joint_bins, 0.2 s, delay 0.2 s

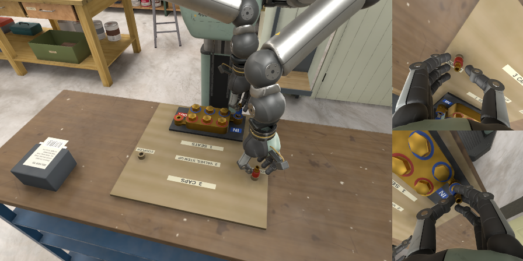R joints 108 -7 -104 101 -65 19 49, 367 130 103, -10 5 -99, -86 49 11, 9, tips 0 -13 144, 23 2 145, 0 14 147, -23 -1 145. L joints 110 22 -128 83 -67 22 -90, 593 208 70, -5 8 -100, 53 -84 -9, 28, tips 0 24 145, 23 -21 147, 0 -22 147, -23 -21 146. Torso joints 741. Base. Camera 1013 140 618, -68 -18 -71, -24 97 -2

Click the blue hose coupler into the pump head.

127 128 127 128 129 127 128 0 128 128 128 128 128 128 128 128 128 128 128 128 127 128 128 127 128 128 128 57 128 128 128 128 128 128 128 128 128 128 128 128 128 128 128 128
